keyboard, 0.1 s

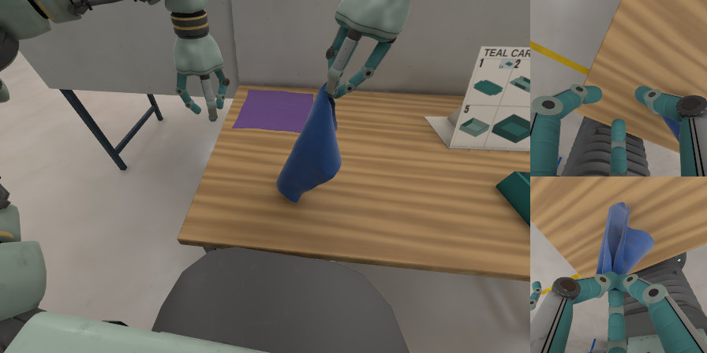R 127 178 360, -18 98 2, 37 9 -93, 0, tips 0 -8 144, 0 2 147, -10 2 145. L -129 264 438, 0 100 0, 61 0 79, 42, tips 0 29 147, 25 -15 146, -25 -15 146. Base. Head 9 49. Camera 1279, 0 75 66, 100 0 0

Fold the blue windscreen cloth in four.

R> d10 f7 s1 z16 L> d1 f2 x1
